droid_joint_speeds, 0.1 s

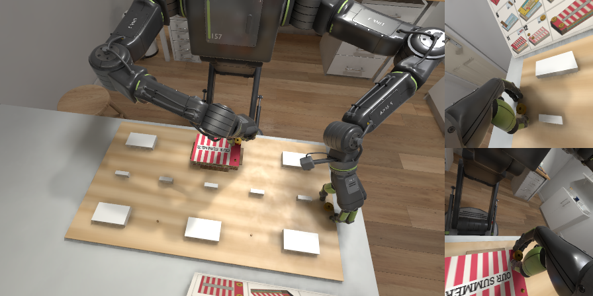R joints 85 11 -93 83 121 -76 -78, 368 57 57, 0 -2 -100, -82 58 -1, 20, tips 15 29 124, 24 61 126, 7 67 126, -10 41 66, -22 39 60. L joints 93 58 -111 102 49 -66 89, 540 339 28, 0 -1 -100, -86 -50 0, 40, tips 15 -19 124, 24 -74 125, 6 -74 125, -10 -40 66, -22 -39 60. Torso joints 335. Base. Camera 777 59 636, -54 -6 -84, -14 99 2

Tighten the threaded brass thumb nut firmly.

[0.27, 0.48, -0.36, 0.88, -0.59, 1.36, 2.00, 1.00, 0.016, 0.126, -0.057, -0.010, -0.065, -0.026, -0.004, -0.060, -0.030, 0.000, 0.000, -0.015, 0.004, 0.000, -0.015, 0.01, 0.00, 0.00, 0.00, 0.01, 0.00, -0.02, 0.58, 0.000, 0.000, 0.000, 0.000, 0.000, 0.000, 0.000, 0.000, 0.000, 0.000, 0.000, 0.000, 0.000, 0.000, 0.000, -0.006, 0.000, 0.000, 0.00]
